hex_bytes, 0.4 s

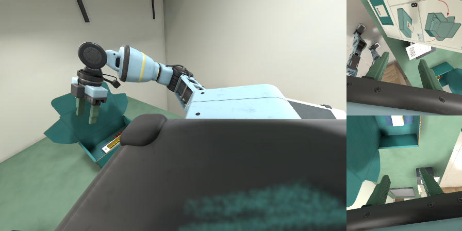R -313 276 311, -34 87 -35, 85 14 -50, 60. L -410 306 -215, -4 93 37, -42 -36 83, 60. Base. Head -73 41. Camera 1417, 0 66 75, 100 0 0

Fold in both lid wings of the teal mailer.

80080080080080080075180080080080080080073F644519701800800
